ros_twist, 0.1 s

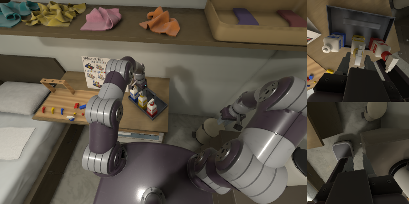R 329 -360 282, 0 0 -100, 0 -100 0, 31. L 550 159 209, -2 0 -100, -65 -76 2, 45. Base. Camera 13 7 909, 55 6 -84, 11 -99 0

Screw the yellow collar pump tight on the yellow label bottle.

right_twist: {linear: {x: 0.000, y: 0.000, z: 0.000}, angular: {x: 0.00, y: 0.00, z: 0.00}}
right_gripper: {position: 0.031}
left_twist: {linear: {x: 0.000, y: 0.000, z: 0.000}, angular: {x: 0.04, y: 0.00, z: 0.17}}
left_gripper: {position: 0.045}
cmd_vel: {linear: {x: 0.000, y: 0.000}, angular: {z: 0.00}}
